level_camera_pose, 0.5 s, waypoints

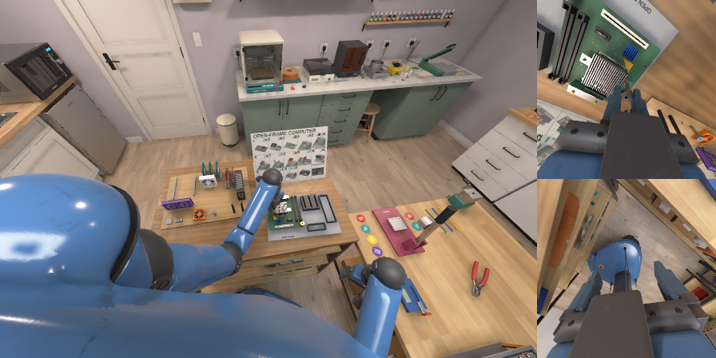R 318 748 96, 0 100 0, 82 0 -58, 94. L 15 760 424, 0 100 0, -87 0 -49, 21. Base. Head 20 52. Camera 1703, 0 79 61, 100 0 0
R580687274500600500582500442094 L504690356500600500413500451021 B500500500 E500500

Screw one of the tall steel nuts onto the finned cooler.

L504690356500600500404500527000 E499500
